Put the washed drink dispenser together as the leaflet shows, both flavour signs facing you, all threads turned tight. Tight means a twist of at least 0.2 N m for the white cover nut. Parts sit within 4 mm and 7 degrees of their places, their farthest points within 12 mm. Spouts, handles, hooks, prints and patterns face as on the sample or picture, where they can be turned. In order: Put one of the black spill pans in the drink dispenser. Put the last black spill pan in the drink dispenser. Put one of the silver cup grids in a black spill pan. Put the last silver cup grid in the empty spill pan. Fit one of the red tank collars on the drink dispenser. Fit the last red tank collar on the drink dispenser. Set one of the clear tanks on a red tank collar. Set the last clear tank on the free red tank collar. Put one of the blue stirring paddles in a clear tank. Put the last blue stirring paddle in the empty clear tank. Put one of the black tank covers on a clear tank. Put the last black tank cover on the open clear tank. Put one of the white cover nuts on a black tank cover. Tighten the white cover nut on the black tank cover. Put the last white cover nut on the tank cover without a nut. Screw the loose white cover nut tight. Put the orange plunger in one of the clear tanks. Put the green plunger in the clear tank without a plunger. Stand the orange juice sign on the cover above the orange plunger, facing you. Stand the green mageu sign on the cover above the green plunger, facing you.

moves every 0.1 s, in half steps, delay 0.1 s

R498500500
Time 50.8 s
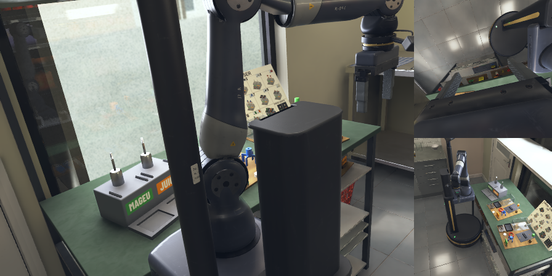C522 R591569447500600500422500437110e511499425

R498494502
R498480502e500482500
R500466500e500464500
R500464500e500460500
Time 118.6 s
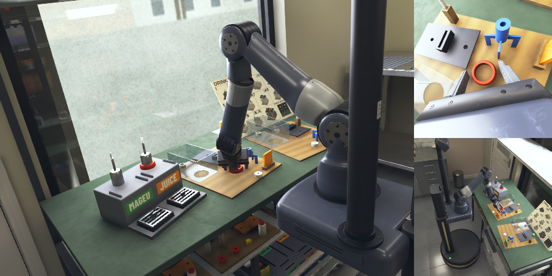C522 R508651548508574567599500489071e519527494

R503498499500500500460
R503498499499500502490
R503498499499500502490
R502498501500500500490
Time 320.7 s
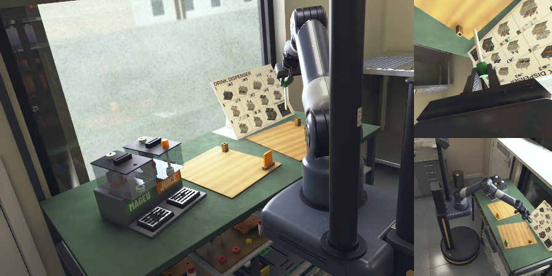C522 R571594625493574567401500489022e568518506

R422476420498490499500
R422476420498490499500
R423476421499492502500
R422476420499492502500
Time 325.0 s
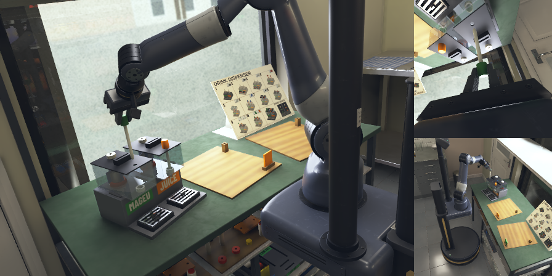C522 R429570483459574553420500439022e531495443

hold
hold
hold
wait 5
R502512501
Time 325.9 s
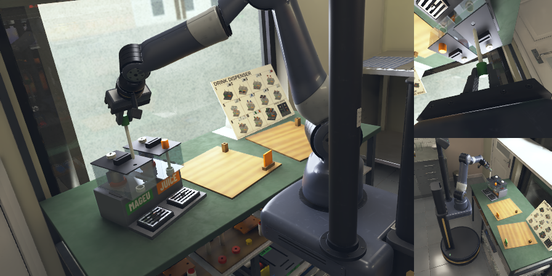C522 R430570483459574553420500439022e531495443

R502524501
R503528499
R503526499
R503534499
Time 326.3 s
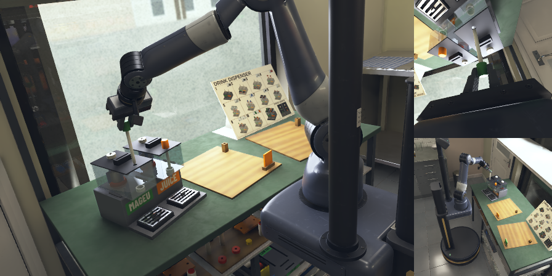C522 R430576483459574553420500439022e529496443

R503546502
R502560501500498500500
R502564501
R502552501
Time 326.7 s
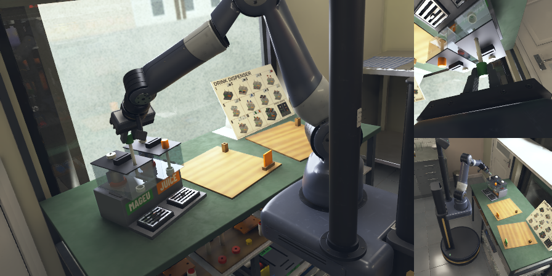C522 R430588483459574553421500439022e524499444

R503534502
R503528502
R502528501
R503534499
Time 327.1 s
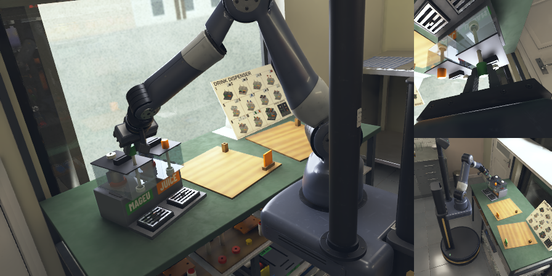C522 R430595483459574553421500439022e520501444

R503540499
R502534501
R503522502
hold
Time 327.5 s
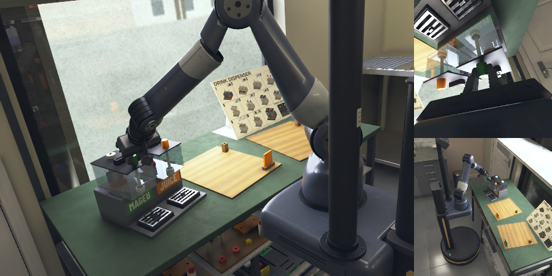C522 R430602483459574553421500439022e517503445

hold
hold
R502498501500502500510
hold
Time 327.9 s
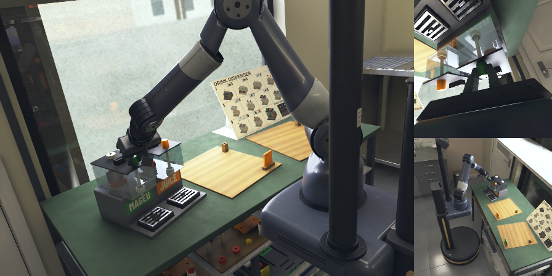C522 R430602483459574553421499439022e516503445

hold
hold
R504496501
R504480501
R504462501498498499500
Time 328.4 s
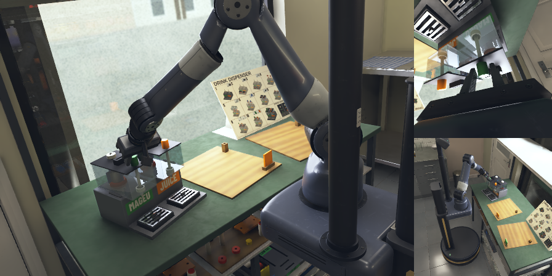C522 R430601483459574553421500439032e517502445

R513448506498494499500
R526444515498488496488
R548458528493478493500
R567482536490470490500
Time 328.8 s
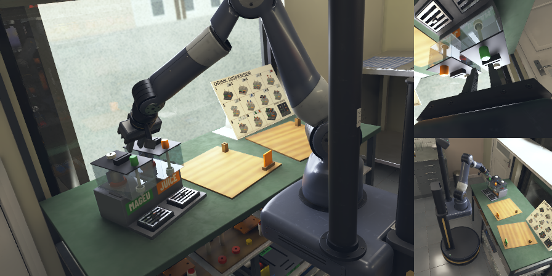C522 R435591486457577547427500432020e528497446

R575498542490466490500
R574508541491466489500
R574514541492466487500
R575518539492466487500
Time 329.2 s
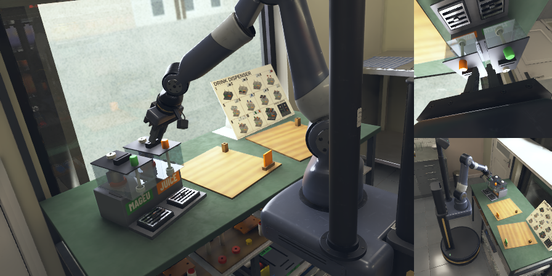C522 R451592495454583530446500416020e540493450

R577520540495464487500
R580522543495464487500
R580522543496464485500
R581520541496464485500
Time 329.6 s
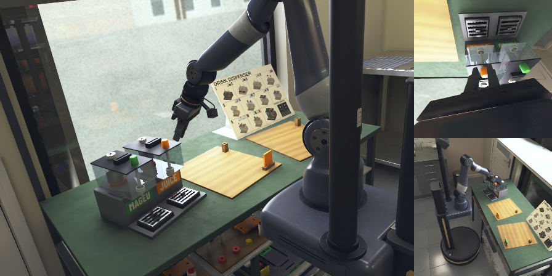C522 R468597504456589514469500405020e545493454

R581522541497464483500
R580522543499464484500
R582522544499464484500
R582522544500464483500
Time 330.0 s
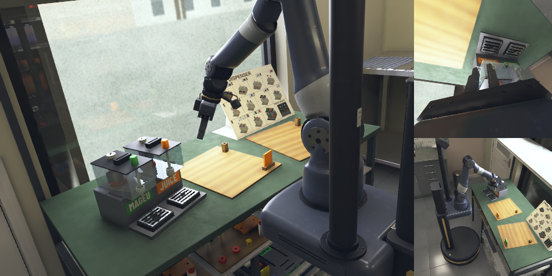C522 R483601511463593503492500400020e546493459

R580522545501464484500
R582522547503464485500
R583520545504464483500
R582520544504466483500
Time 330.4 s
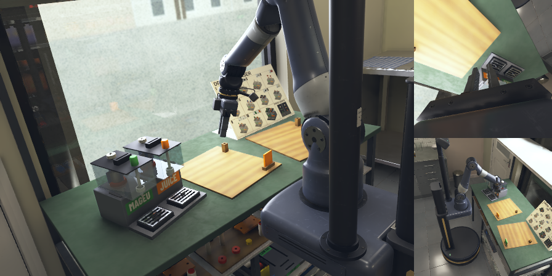C522 R503606522476597495522500402020e548496469

R580522545506466485500
R580524545507466486500
R579526547507464486500
R581530548507464486500
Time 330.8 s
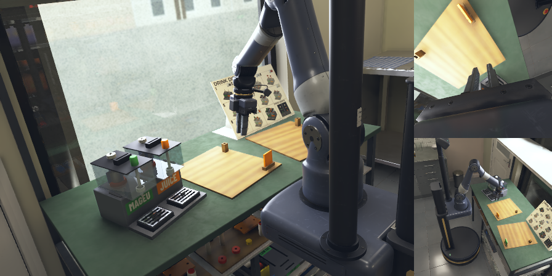C522 R520611532488599494547500412020e549499477

R581538548509466487500
R579546547511466488500
R566558538510472490500
R545564526507480493500
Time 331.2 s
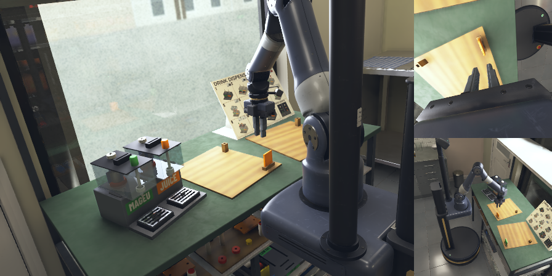C522 R535620541497600498565500424020e551502484

R524556514503488495500
R509538504
R503520499
R501512498
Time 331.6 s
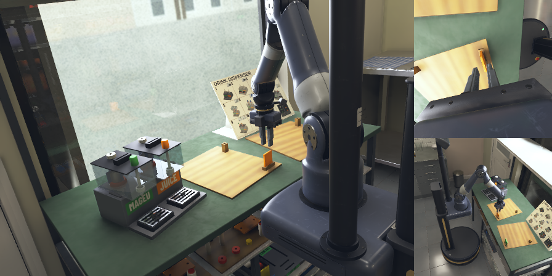C522 R539631544500600500571500429020e551507493

hold
R498500499
hold
hold
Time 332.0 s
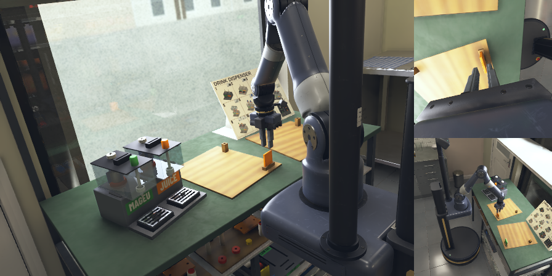C522 R539631544500600500570500429020e551508493

hold
hold
R501500498
R499500497
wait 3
R501512498
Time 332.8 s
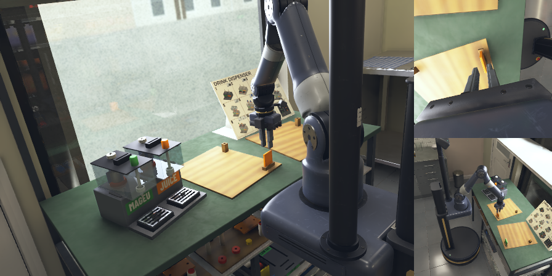C522 R539632544500600500570500429020e551508493

R499526497
R499536497
R501538498
R501536498
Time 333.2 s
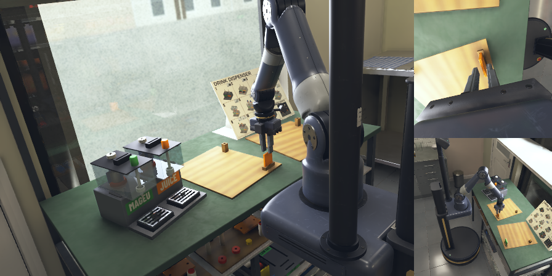C522 R539639544500600500570500429020e550511497

R501530498
R501520498
R501510498
hold
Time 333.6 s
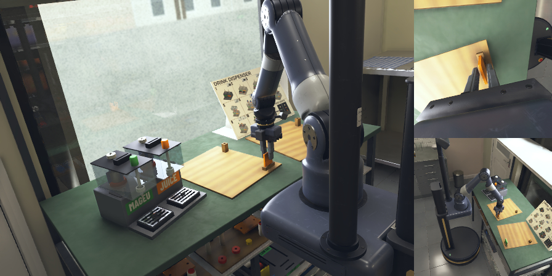C522 R539643544500600500570500429020e549514500

R501500498
R500498500500500500480
hold
hold
R501500498
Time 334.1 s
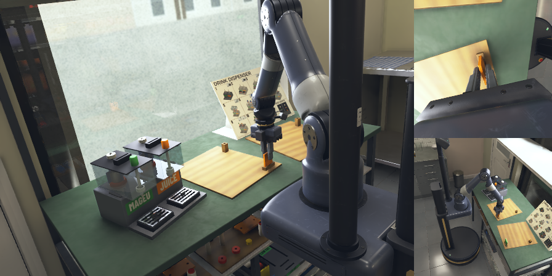C522 R539643544500600500570500429006e549514500

hold
hold
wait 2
R501482498
R501462498500504500500
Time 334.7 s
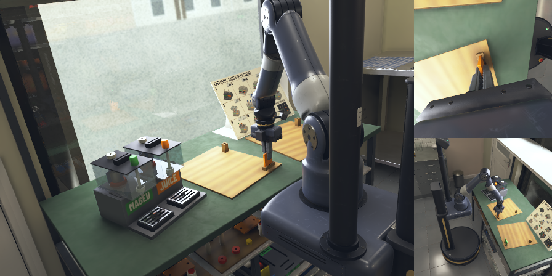C522 R539643544500600500570500429005e549513499

R494450498502516501500
R488450497500530500500
R480454494500536500500
R474460492500536500500
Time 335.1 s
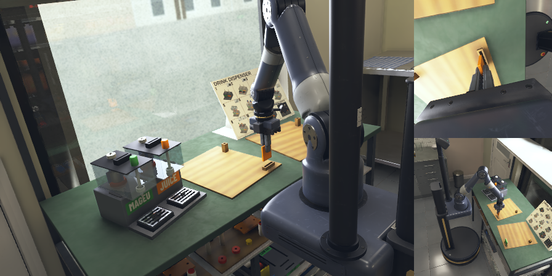C522 R537633543500600500559500419005e550508493

R471462490500538500500
R465462491500538500500
R462464488500540500500
R460466487500538500500
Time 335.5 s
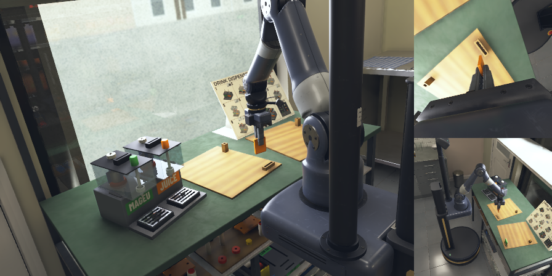C522 R531626542500600500537500407005e548505488

R460468487500538500500
R460470487499538502500
R456470487499538502500
R455470488500538500500
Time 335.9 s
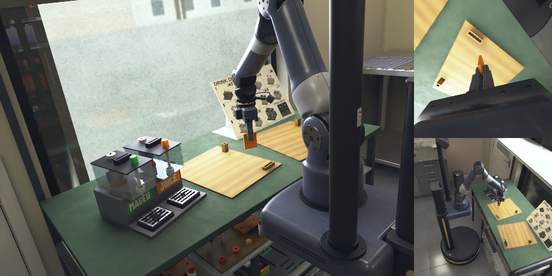C522 R522619539500600500509500400005e545503483

R454470486500538500500
R454472486500538500500
R454472486500538500500
R454472486499538502500
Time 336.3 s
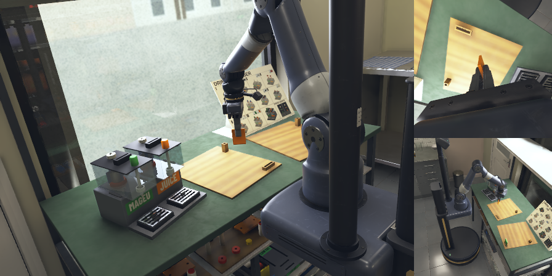C522 R512613536500600500480500402005e542501479

R453470487499538502500
R454470486500540500500
R452472484500540500500
R454472486500538500500
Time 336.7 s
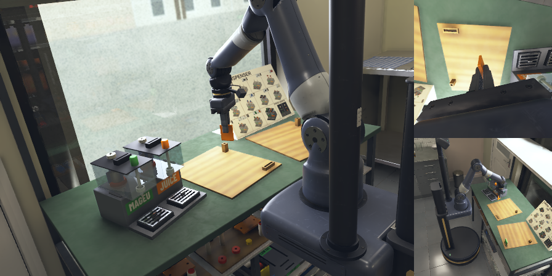C522 R502607533500600500453500412005e540500476

R453472487499538502500
R453472487499538502500
R454472486500538500500
R454472486500538500500
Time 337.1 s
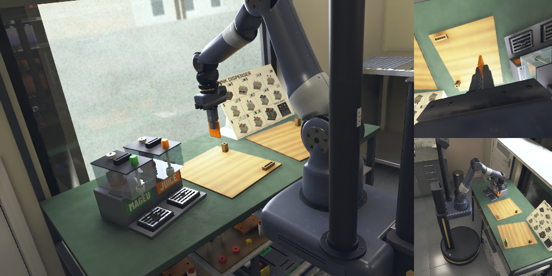C522 R491601531500600500430500429005e536501474

R454472486502538501500
R454470486502538501500
R454470486500538500500
R454472486499538502500
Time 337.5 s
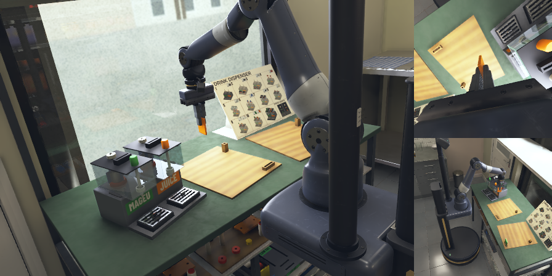C522 R479594527500600501411500455005e532501472

R456472487499538502500
R456470487500540500500
R454472486500540500500
R454472486500538500500
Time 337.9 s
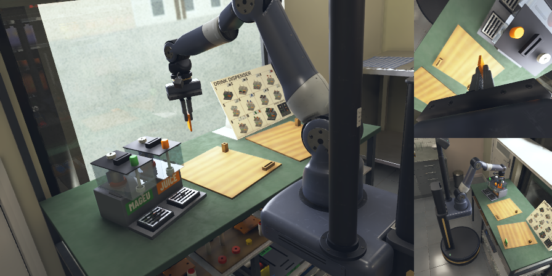C522 R469588524500600500401500483005e528503471

R454472486500538500500
R454474486500538500500
R453476487502538501500
R456478487501538503500
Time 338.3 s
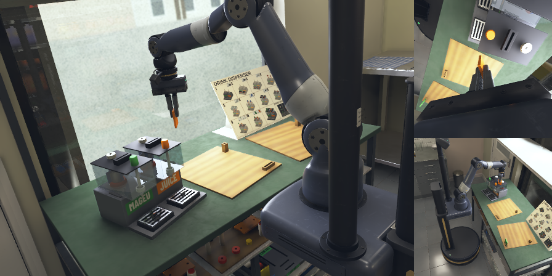C522 R459582521501600500401500512005e522506471

R456480487499538502500
R456482487500538500500
R456488487500538500500
R457496485500538500500
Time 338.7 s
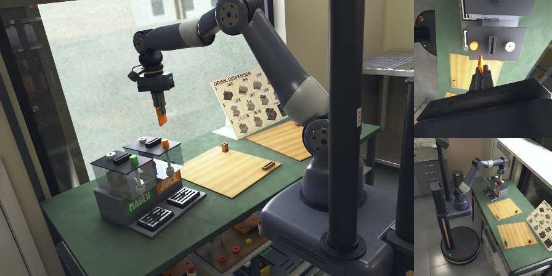C522 R448578519500600501408500540005e516510471

R463514487500534500500
R468530490502528501500
R482534495502516501500
R497528498499506502500
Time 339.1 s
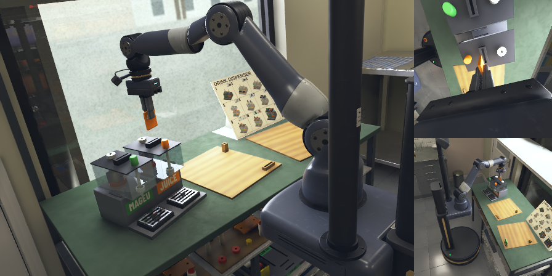C522 R440583516501600501420500560005e510514472

R506520499
R504510501
hold
hold
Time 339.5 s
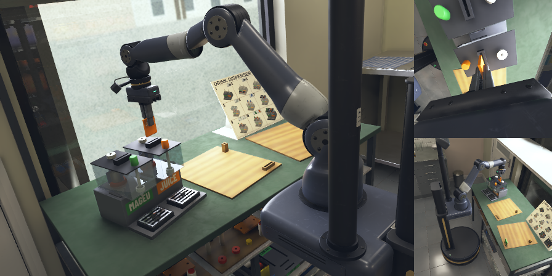C522 R440586516500600500421500561005e510515472

hold
hold
hold
R506496499
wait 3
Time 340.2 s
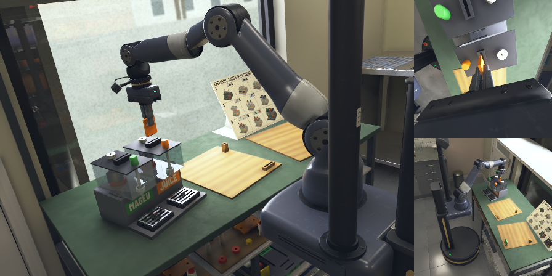C522 R440586516500600500421500561005e511514472

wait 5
R503510499
R502520501
R502522501
R504520501
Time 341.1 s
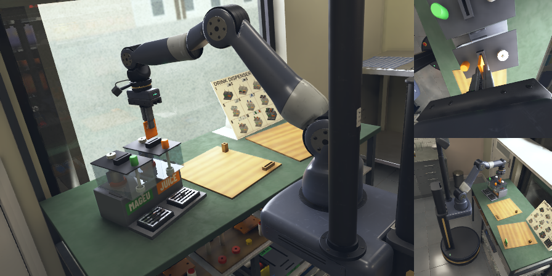C522 R440590517500600500421500561005e510515473

R506518499502500501500
R503516499
R503514499
R503514499
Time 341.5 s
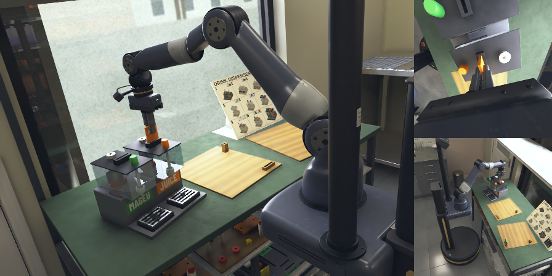C522 R440594517500600501421500561005e509515473

hold
hold
hold
R503498499500500500510
hold
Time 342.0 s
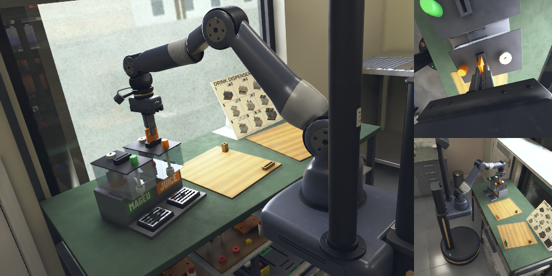C522 R440595517500600501421499561006e509516473

hold
hold
R503494499
R503478499
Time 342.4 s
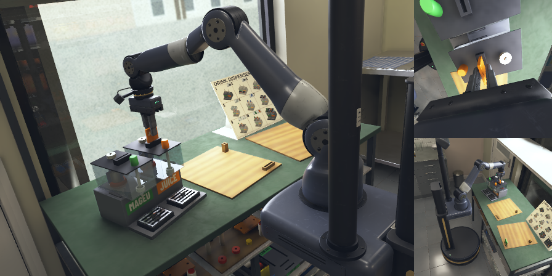C522 R440595517500600501421500561015e509516473

R504460501500498500500
R511448502500490500500
R520446506500480500500
R539454514500472500500
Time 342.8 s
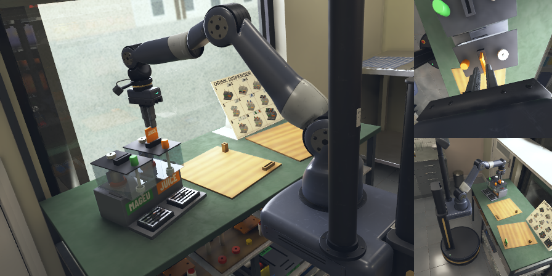C522 R441586517500600501417500556015e511514472

R557472522500466500505
R571486527500462500500
R579496530500462500500
R585504532500462500500
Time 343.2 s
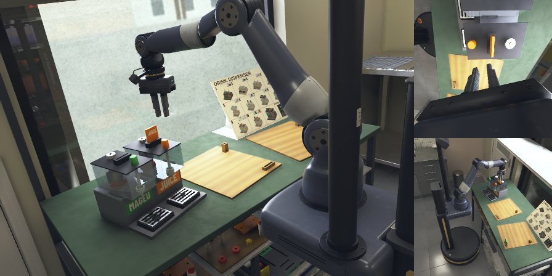C522 R456582523500600501405500530020e521507472

R587510533500462500500
R590514535500460500500
R592516536498460499500
R594516536498462499500
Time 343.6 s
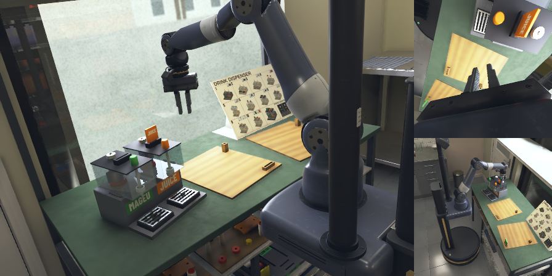C522 R475585530500600500400500501020e531502473

R593516537500462500500
R593518535501462498500
R594518536501460498500
R594518536500460500500
